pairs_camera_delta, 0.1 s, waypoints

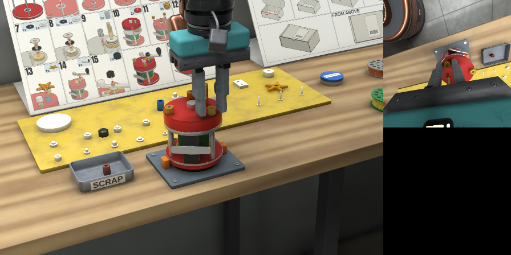R 30 -34 940, 4 89 45, -94 19 -29, 23. Base. Camera 515, -3 -89 -45

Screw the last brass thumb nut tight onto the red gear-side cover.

position x=+0 y=+0 z=+0 rotation rx=-1.4 ry=-34.0 rz=-16.9 | base forward=+0 left=+0 turn_left=+0.0
